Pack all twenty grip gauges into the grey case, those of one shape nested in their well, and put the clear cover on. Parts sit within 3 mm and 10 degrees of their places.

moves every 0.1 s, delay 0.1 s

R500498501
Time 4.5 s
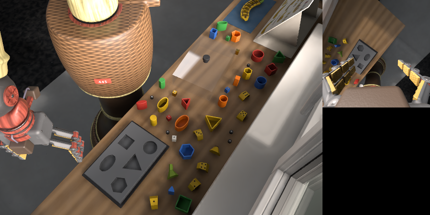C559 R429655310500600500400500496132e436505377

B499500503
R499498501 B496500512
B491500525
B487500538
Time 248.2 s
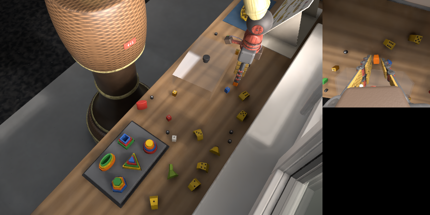C559 R578714419500600500461500408031e527554438

hold
hold
R499498500500500500469
hold
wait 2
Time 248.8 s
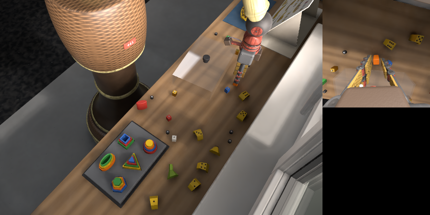C559 R578715419500600500461500408031e527555438

hold
hold
hold
hold
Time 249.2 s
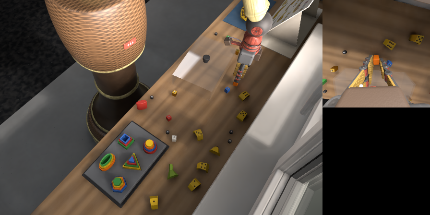C559 R578715419500600500461500408020e527555438

hold
hold
R499496500
R499488500
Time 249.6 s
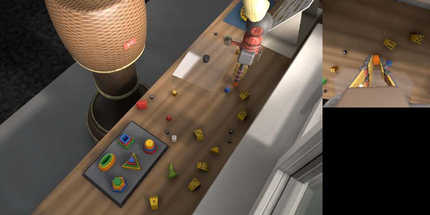C559 R578715419500600500461500408019e527555438

R498477500
R495468498
R490463495500501500500
R478464487500502500500
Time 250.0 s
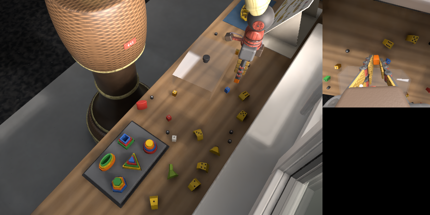C559 R577708419500600500461500408019e524549438

R466467480500502500500
R456473474500502500500
R452477471500503501500
R450481470500503501500
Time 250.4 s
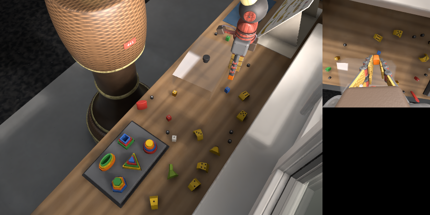C559 R565695412501600500459500409019e514536435

R450483470500503501500
R450486471500503501500
R449487470500503501500
R449489470499503501500
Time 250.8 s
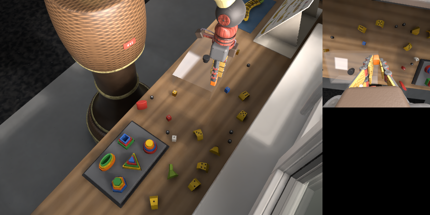C559 R545688399501600501455501411019e501527428

R448490469499504501500
R448492470
R448493469500503501500
R448495469500503501500
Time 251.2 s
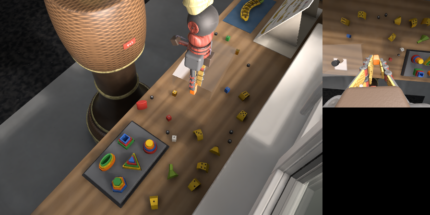C559 R525684387501600500451501413019e489522420

R448496468499504501500
R448498469499504501500
R448499469499503501500
R448501469500503501500
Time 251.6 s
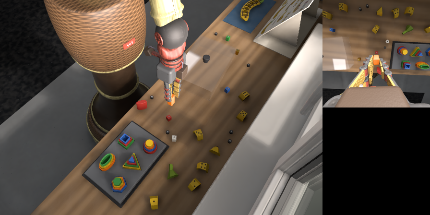C559 R504683374501600500447501415019e476520413

R449503469500503501500
R449505469499503501500
R450508470499503501500
R452513472499503501500
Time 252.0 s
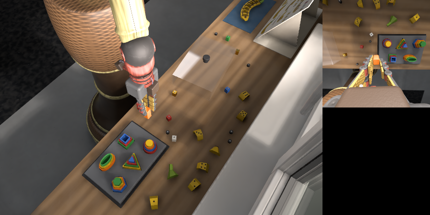C559 R483684361501600501443501418019e464522404

R457517474499503501500
R469520482
R481520489499501501500
R492519496499501501500
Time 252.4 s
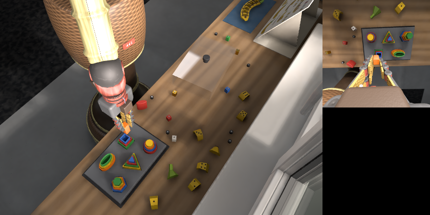C559 R466691350501600501440501420019e454528395

R498515500
R500509501
R500505501
hold
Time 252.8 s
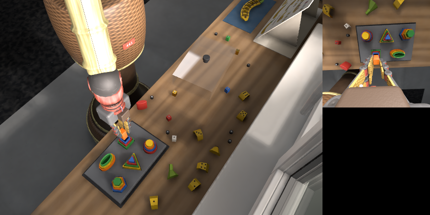C559 R464698349500600500440500420019e454533392

hold
hold
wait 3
R501498502
hold
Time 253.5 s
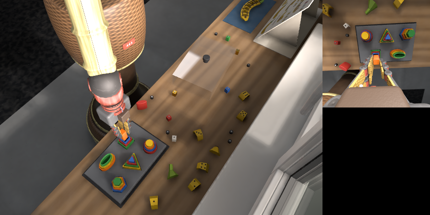C559 R464699349500600500440500420019e454534391

R501498502
hold
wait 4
R500500502500500501500
R500502502
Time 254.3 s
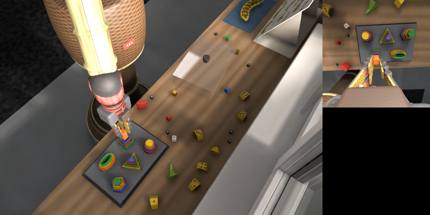C559 R464699349500600500440500420019e454534391

R501504502500500501500
R500506501
R500510501
R500514501
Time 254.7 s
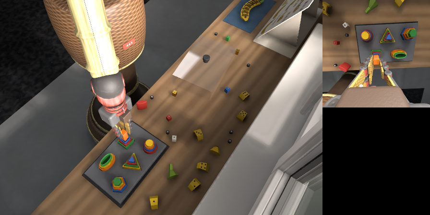C559 R464701349499600500440499420019e455536390

R500517502
R500517502
R500512502
R500506501
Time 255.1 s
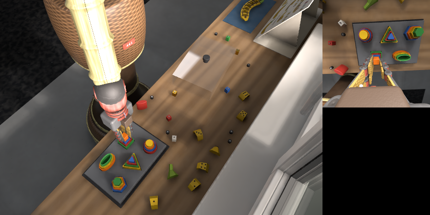C559 R464708349499600500440500420019e456542387

Re505503488
hold
hold
hold
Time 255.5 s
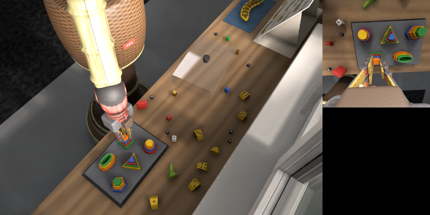C559 R464710349499600500440499420019e456543385

hold
R500498501500500500511
hold
hold
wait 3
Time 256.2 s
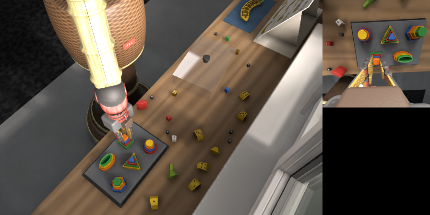C559 R464710349499600500440499420021e456543385

R500499502
hold
R500494502
R501485502500499499500
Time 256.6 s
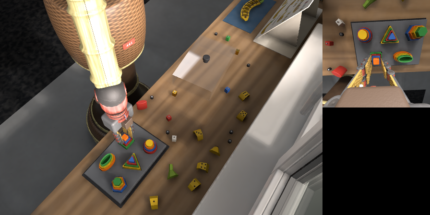C559 R464710349499600500440499420030e456543385

R503480508500495499500
R506480518500489499500
R508483527500484499497
R510487530500482500500
